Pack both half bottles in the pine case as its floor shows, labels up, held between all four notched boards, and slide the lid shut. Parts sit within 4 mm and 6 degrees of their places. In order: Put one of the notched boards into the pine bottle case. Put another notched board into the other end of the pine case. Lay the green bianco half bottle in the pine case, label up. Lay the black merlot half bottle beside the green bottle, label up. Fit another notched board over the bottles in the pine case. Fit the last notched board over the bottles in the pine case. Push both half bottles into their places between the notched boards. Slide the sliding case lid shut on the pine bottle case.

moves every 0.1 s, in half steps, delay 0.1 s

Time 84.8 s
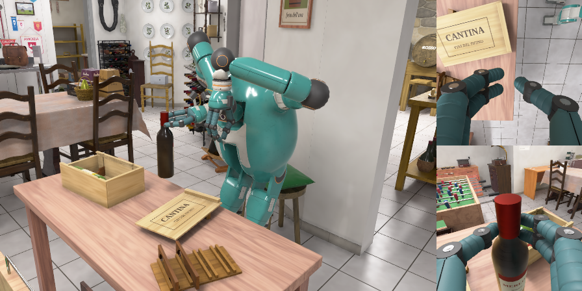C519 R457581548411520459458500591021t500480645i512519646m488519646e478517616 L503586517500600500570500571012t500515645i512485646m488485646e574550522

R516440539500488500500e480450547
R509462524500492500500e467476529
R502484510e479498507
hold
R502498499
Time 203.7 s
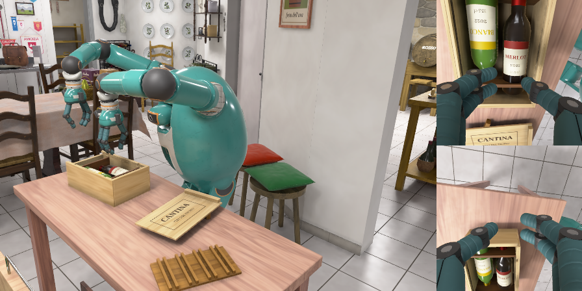C519 R357600596500600500554500584028t500477646i512522646m488522647e362532670 L409610549503600506557493582030t500524646i512476647m488477647e460542494

hold
L504516498505500496500t500503500i500498500m500497500
L509532496509500491500
L515552491516500488500
L519566489522500485500
L521568493520500486500
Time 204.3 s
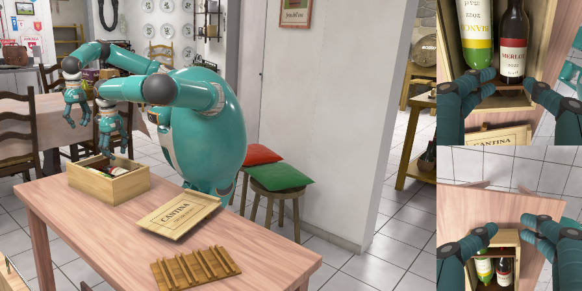C519 R357600596500600500554500584028t500477646i512522646m488522647e362532670 L411616549509599513556484581035t500527646i512475647m488474647e461546492

L516558497514500491500
L510546502506500495500
L507536506504500498500t500498499i500502499m500502499
L504526505t500495499i500504499m500504499e495506503
L504520503500500500500t500499500i500501500m500501500
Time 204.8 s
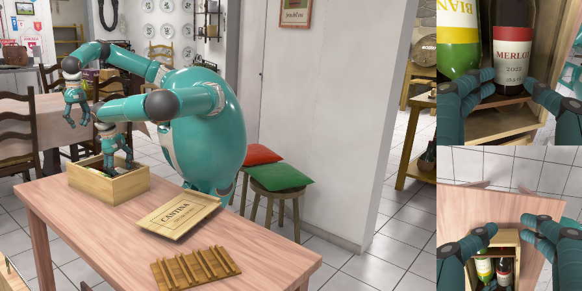C519 R357600596500600500554500584028t500477646i512522646m488522647e362532670 L415631548517596524554471579035t500527646i512475647m488474647e463556490

L502512504t500497499i500503499m500503499
Lt500500501i500499500m500501500
L502508504496500502500
L501506506492500506500i500499501m500500501
L500506509488500508500t500499500
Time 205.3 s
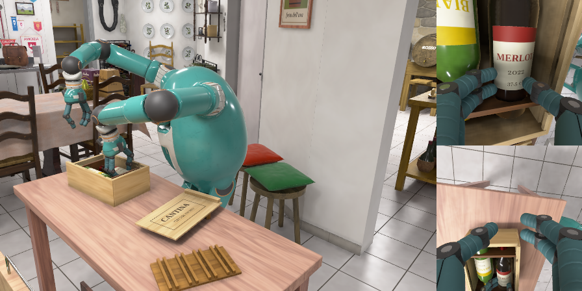C519 R357600595500600500554500584028t500477646i512522646m488522647e362532670 L415633549516596523555472579032t500526646i512477646m488477646e462556490

L499506507488500508500
L498508505
L497508504496500502500
hold
hold
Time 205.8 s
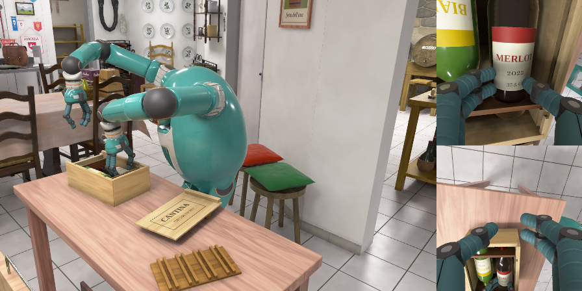C519 R357600596500600500554500584028t500477646i512522646m488522647e362533670 L415633550512598516556480580032t500525645i512476647m488476647e461554491

hold
L500502500
L500496500498500501500
L500490500t500499500i500501500
L497482499
L496474497
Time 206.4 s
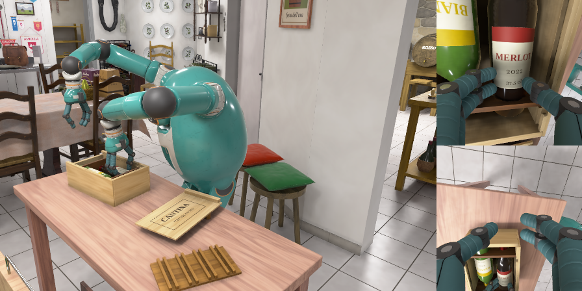C519 R357600596500600500554500584028t500477646i512522646m488522647e362533670 L415631550511598515556481581031t500525646i512476647m488476647e461554491

L494470496
L489458496496500502500
L484446499494500505500
L481438502490500507500
L479440503490500507500
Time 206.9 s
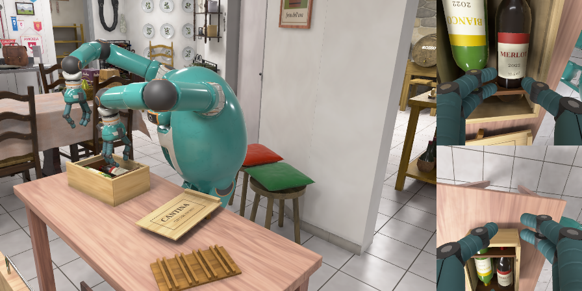C519 R357600595500600500554500584028t500477646i512522646m488522647e362532670 L412620549508599512557485581031t500525645i512477647m488476647e462548492

L484452503492500506500e491466513
L487468501493500503500
L494484501
hold
hold
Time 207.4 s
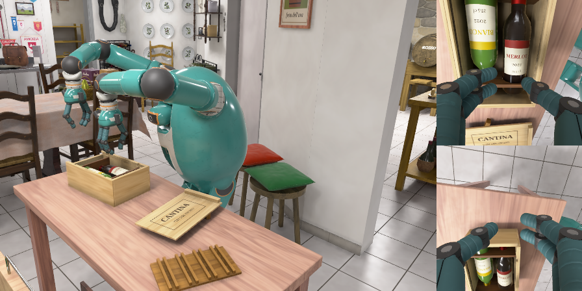C519 R357600595500600500554500584028t500477646i512522646m488522647e362533670 L409610549505600506557493582031t500525645i512477647m488476647e460541494

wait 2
L491494486498490501500
L481488469498480501500
L468478446497466504500
L458470429495454503500
L454464420495448503500
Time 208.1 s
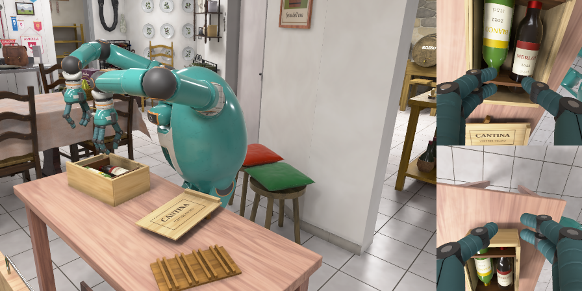C519 R357600596500600500554500584028t500477646i512522646m488522647e362533670 L406608545504600505548494587031t500525645i512477647m488476647e462541494

L456466424495448503500
L466474441495460503500
L476484463495474503500
L489492481496486502500
hold
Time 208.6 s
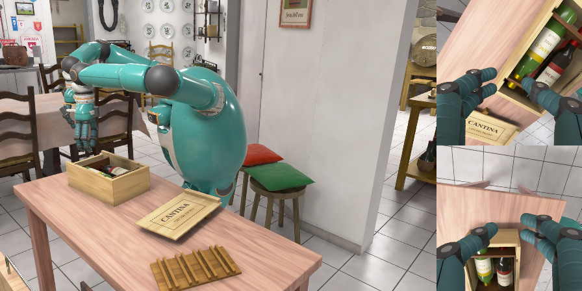C519 R357600595500600500554500584028t500477646i512522646m488522647e362533670 L394600525500600500506500600031t500525645i512477647m488476647e463539494

hold
hold
B499501503
B497503512
L500500500 B494506524
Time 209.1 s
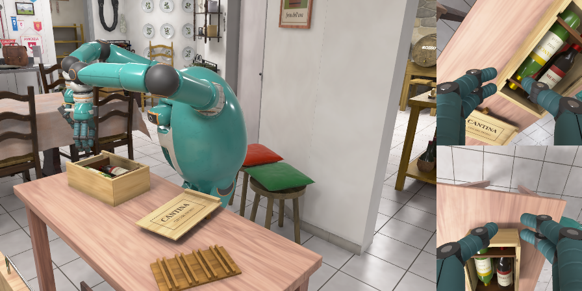C519 R357600595500600500554500584028t500477646i512522646m488522647e362533669 L394600524500600500504500600031t500525645i512477647m488476647e463539494

B491510536
B488513547
B486515557
B484517565
B482518571
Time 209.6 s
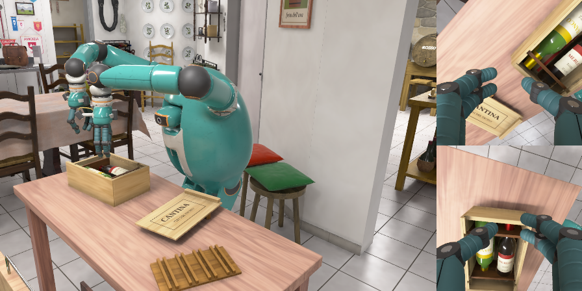C519 R370600576500600500541500591028t500477646i512522646m488522647e363533650 L417600511500600500489500599031t500525645i512477647m488476647e489539492

B481519574
B480520576
B481519575
B481518573
B483517568
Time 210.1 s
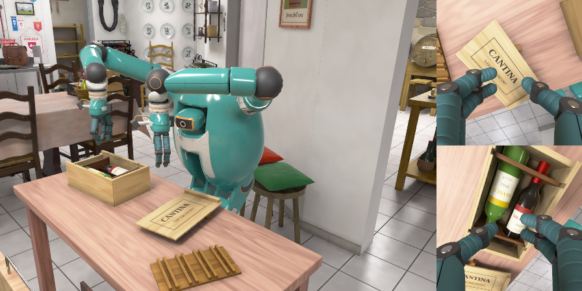C519 R401600546500600500514500599028t500477646i512522646m488522647e374533615 L464600497499600500462500592031t500525645i512477647m488476647e539539498

B485516561
B487514552
B490511541
B493508530
B496505518
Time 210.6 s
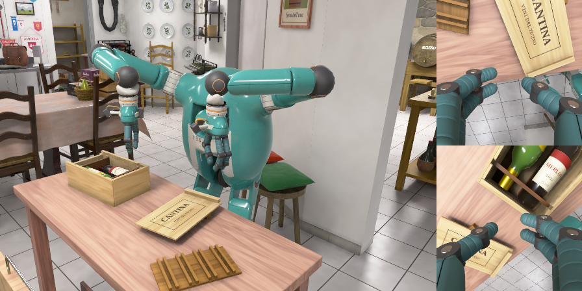C519 R430600529500600500492500600028t500477646i512522646m488522647e389533591 L503600495499600499443500582031t500525645i512477647m488476647e576539512

hold
hold
hold
hold
hold
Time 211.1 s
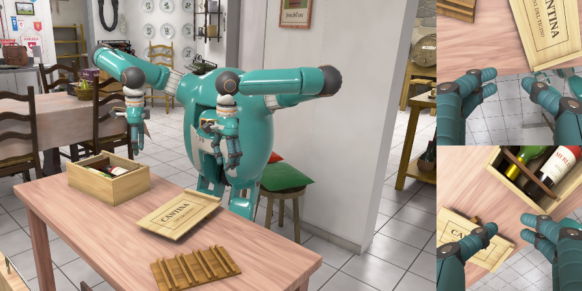C519 R434600527500600500489500599028t500477646i512522646m488522647e392533588 L507600495500600499440500580031t500525645i512477647m488476647e580539515

R515506500498504501500
R531512501496510502500
R552520502495516503500
R572528502492524502500
R589536502492528502500
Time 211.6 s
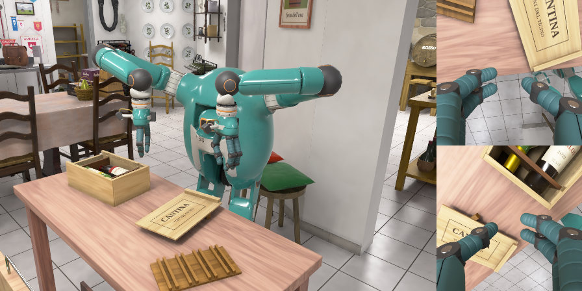C519 R441602527499600498496502600028t500477646i512522646m488522647e394532585 L508600495500600499440500580031t500525645i512477647m488476647e580539515

R600540502490532502500
R605540502489534501500e569494448
R605540502489534501500
R603540503487534501500
R601540504487532501500
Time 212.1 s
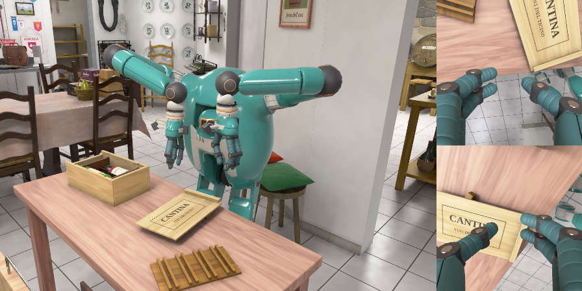C519 R465612527496599491522510597028t500477646i512522646m488522647e410532572 L508600495500600499440500580031t500525645i512477647m488476647e580539515

R594538503490530502500
R580534500492526502500
R551532501496518500500
R524528500497508499500
R507518501
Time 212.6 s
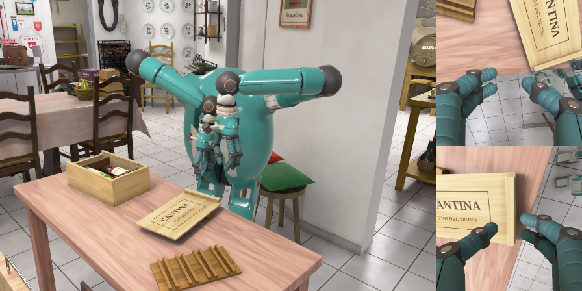C519 R490622528491598484546519587028t500477646i512522646m488522647e432535561 L508600495500600499440500580031t500525645i512477647m488476647e580539515

hold
hold
hold
R500510496
R499522494500502500500e506508495
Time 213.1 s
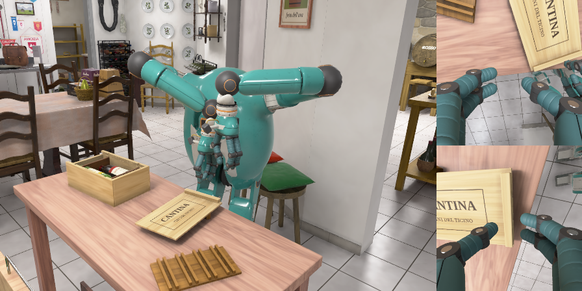C519 R491625528491598484548519585028t500477646i512522646m488522647e433536561 L508600495500600499440500580031t500525645i512477647m488476647e580539515

R498534492e510516493
R498540490
R498538490
R497536495
R497528495
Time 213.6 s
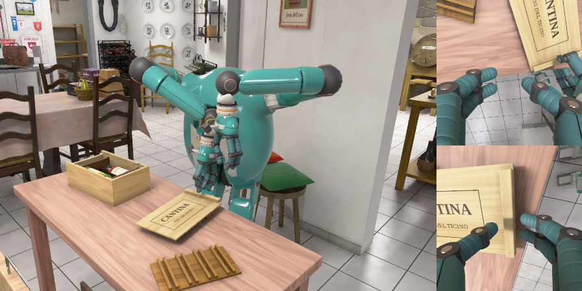C519 R491634525490598484549519585028t500477646i512522646m488522647e435541559 L508600495500600499440500580031t500525645i512477647m488476647e580539515

R497522495
R499514498
hold
hold
Rt500505500i500497501m500495500
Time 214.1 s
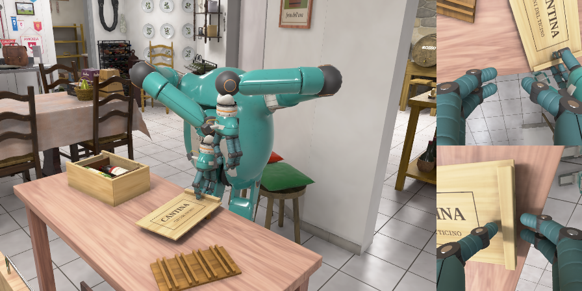C519 R490639524490598484549519585028t500477646i512522646m488522647e435544558 L508600495500600499440500580031t500525645i512477647m488476647e580539515

Rt500506500i500496501
Rm500494500
Rt500506500i500494500m500494500
Rt500506500i500494500m500494500
Rt500506500i500494500m500494500
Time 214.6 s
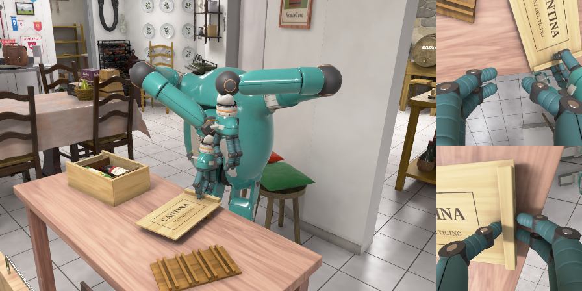C519 R490639524490598484549519585016t500484646i512517647m488515647e435544558 L508600495500600499440500580031t500525645i512477647m488476647e580539515

Rt500500499i500494499m500499499
Rt500508497i500495498m500494498
Rt500519491i500487494m500485494
Rt500530484i500480490m500478490
Rt500531482i500477489m500476488
Rm500476488
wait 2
R500482500
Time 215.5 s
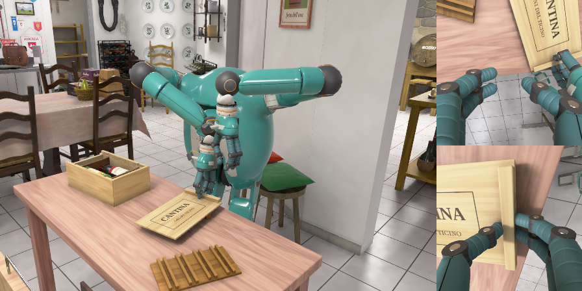C519 R490639525491598484549519585010t500486645i512513646m488513647e435544558 L508600495500600499440500580031t500525645i512477647m488476647e580539515

R498464501
R491448504498498501500
R478440510498496501500
R451440523500490500500
R425442537502482499500
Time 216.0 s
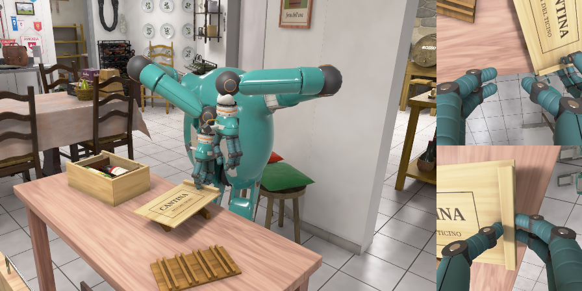C519 R488629526491598483548519586010t500486645i512513646m488513647e431538560 L508600495500600499440500580031t500525645i512477647m488476647e580539515

R410442544502478499500e402452559
R407442546502478499500e403454572
R406442548502478499500
R406440548503478501500
R404448549503478501500
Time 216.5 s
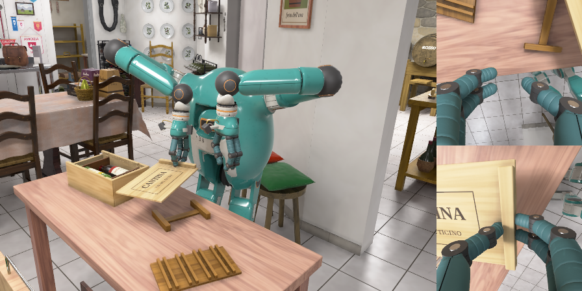C519 R465613537495598483531518593010t500486645i512513646m488513647e406526578 L508599495500600499440500580031t500525645i512477647m488476647e581539515

R401454548502476499500
R398466550500476500500
R395480553500478500500e428514624
R393490554500478500500e440520627
R395496553500478500500e451528631
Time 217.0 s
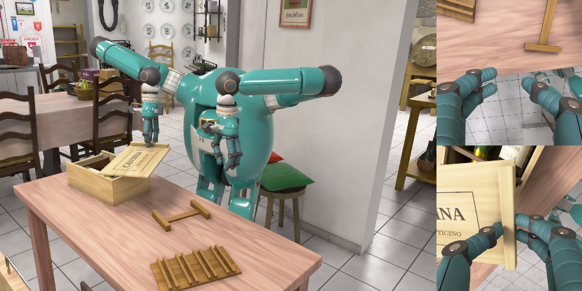C519 R437602551499599483510517598010t500486645i512513646m488513647e383527609 L508600495500600499440500580031t500525645i512477647m488476647e580539515

R395500553500476500500e461538630
R393500554498476501500e477538630
R391500555498478501500e491536623
R393498554500478500500
R393500554500476500500
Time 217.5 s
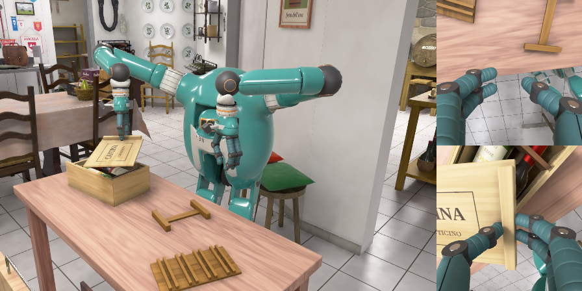C519 R408602566503598482489518598010t500486645i512513646m488513647e374536644 L508599495500600499440500580031t500525645i512477647m488476647e580539515

R392500552497476499500
R392500552497476499500
R392500552498476501500
R394498552500476500500e513518542
R394498552500476500500e510518531
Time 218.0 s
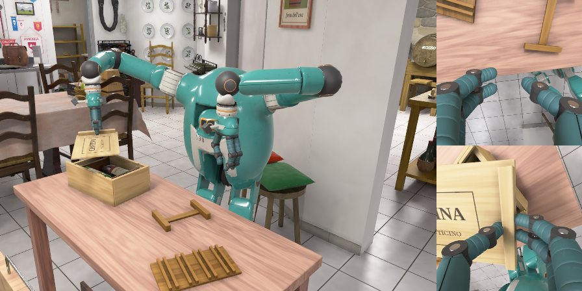C519 R381602580508598482470519594010t500486645i512513646m488513647e379542667 L508600495500600499440500580031t500525645i512477647m488476647e580539515

R394500552497478499500
R391500555497478499500
R391498555497476499500
R392500552498476501500
R393500550498476501500
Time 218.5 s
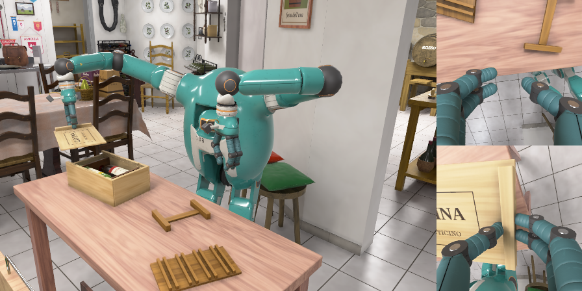C519 R352602595512598483452521585010t500486645i512513646m488513647e380545671 L508600495500600499440500580031t500525645i512477647m488476647e580539515

R394500552498476501500
R394510552497476499500
R401524548497476499500
R435554530497476499500
R473578513498480501500
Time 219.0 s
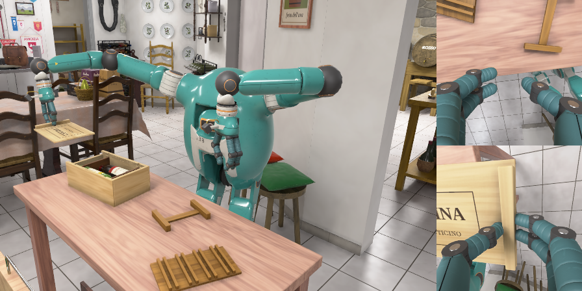C519 R321605611517597485433523570010t500486645i512513646m488513647e375543658 L508600495500600499440500580031t500525645i512477647m488476647e580539515

R494572505498486501500e493508477
R499548503
R500522500
hold
hold
